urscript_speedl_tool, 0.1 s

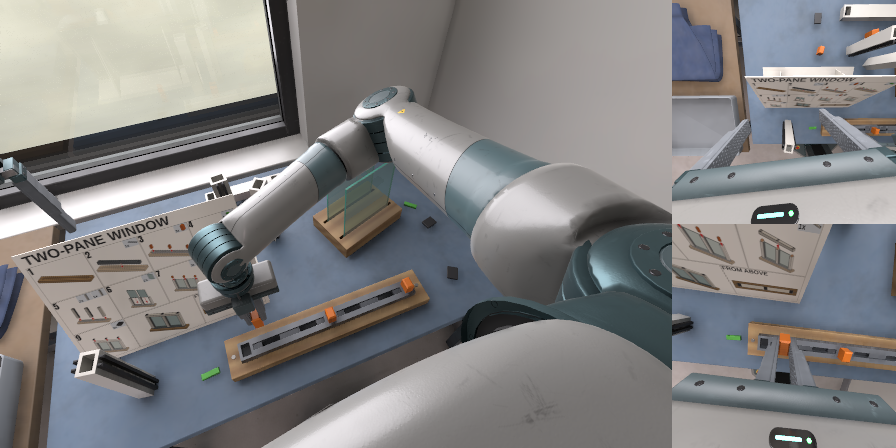R -169 682 252, 1 100 0, 93 -1 36, 18. L -494 435 280, 0 100 0, 86 0 50, 128. Base. Head -30 54. Camera 809, 0 81 59, 100 0 0

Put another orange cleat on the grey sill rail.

speedl(in_tool([-0.058, -0.095, 0.064, 0.05, 0.00, -0.06]), a=5) # right
rq_move(255) # right
speedl(in_tool([0.000, -0.006, 0.001, 0.00, 0.00, 0.00]), a=5) # left
rq_move(0) # left
set_base([0.000, 0.000, 0.00])
set_head([0.00, 0.00])
